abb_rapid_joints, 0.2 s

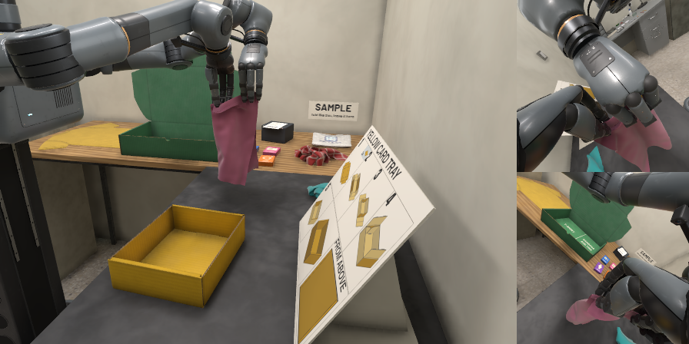R joints 87 36 -59 88 108 -70 -26, 542 106 288, 0 0 -100, -9 100 0, 0, tips 16 39 123, 24 54 125, 6 55 125, -13 49 121. L joints 75 54 -45 83 109 -83 -38, 624 114 304, 0 0 -100, -11 99 0, 0, tips 16 -37 125, 24 -53 126, 6 -52 126, -13 -47 121. Torso joints 634. Base. Camera 803 -809 444, -15 92 -35, 99 16 1
T_ROB_R: MoveAbsJ [86.8,35.6,-58.7,88.4,107.9,-70.4,-25.6], vmax, fine, tool0;
T_ROB_R: g_MoveTo 0.0;
T_ROB_R: Set_thumb [15.7,38.8,122.8];
T_ROB_R: Set_index [24.1,54.0,124.8];
T_ROB_R: Set_middle [5.6,55.3,124.5];
T_ROB_R: Set_ring [-12.8,49.5,121.4];
T_ROB_L: MoveAbsJ [74.9,53.8,-45.2,83.2,109.4,-82.6,-37.8], vmax, fine, tool0;
T_ROB_L: g_MoveTo 0.0;
T_ROB_L: Set_thumb [16.2,-37.1,124.8];
T_ROB_L: Set_index [24.0,-53.3,125.8];
T_ROB_L: Set_middle [5.6,-52.4,126.2];
T_ROB_L: Set_ring [-12.6,-47.2,120.9];
Set_torso [634.2];
Set_base [0.0,0.0,0.0];

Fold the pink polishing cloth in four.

T_ROB_R: MoveAbsJ [87.6,37.0,-56.7,88.8,109.7,-73.0,-26.1], vmax, fine, tool0;
T_ROB_R: Set_thumb [17.8,47.9,119.5];
T_ROB_R: Set_index [23.2,47.4,122.3];
T_ROB_R: Set_middle [5.6,52.0,123.4];
T_ROB_R: Set_ring [-12.8,48.9,120.8];
T_ROB_L: MoveAbsJ [76.9,53.6,-44.6,83.5,109.5,-83.6,-34.8], vmax, fine, tool0;
T_ROB_L: Set_thumb [18.2,-54.6,119.0];
T_ROB_L: Set_index [23.0,-41.9,121.6];
T_ROB_L: Set_middle [5.6,-45.4,123.0];
T_ROB_L: Set_ring [-12.9,-47.1,120.9];
